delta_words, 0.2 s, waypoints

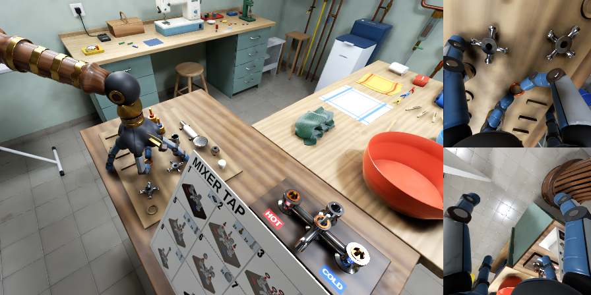R 298 246 -368, 0 100 0, -41 0 91, 195, tips 0 -110 179, 109 0 179, 0 109 179, -109 0 179. L -229 556 459, 1 100 0, 16 0 -99, 26, tips 0 23 163, 131 0 169, 0 -23 163, -124 0 173. Base. Camera 569, 3 71 70, 100 -4 0

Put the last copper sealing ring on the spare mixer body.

R right 0 tipaway 0m500500500 L right 5 up 17 near 2 tipaway 0 close 15t500497498i492500505m500505497r503500502 B500500500
